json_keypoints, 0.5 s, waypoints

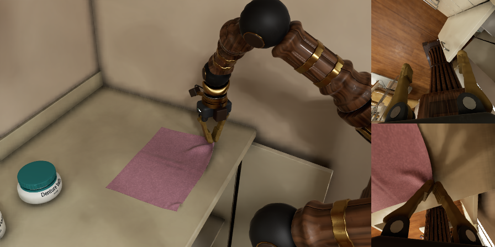R 267 -584 933, 0 0 -100, -99 -10 0, 0. L 430 -4 1034, 0 0 -100, 0 -100 0, 100. Camera 649 262 1631, -27 -77 -58, -95 32 2
{"right": {"points": [267.4, -584.0, 1052.9, 277.3, -583.4, 932.9, 257.4, -585.4, 932.9]}, "left": {"points": [430.4, -4.6, 1153.6, 430.1, -64.1, 1033.4, 430.0, 55.9, 1033.8]}}

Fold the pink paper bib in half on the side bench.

{"right": {"points": [264.9, -584.1, 1043.5, 293.8, -584.2, 923.4, 235.1, -584.4, 923.6]}, "left": {"points": [430.3, -4.4, 1153.6, 430.2, -64.0, 1033.4, 430.1, 56.0, 1033.8]}}
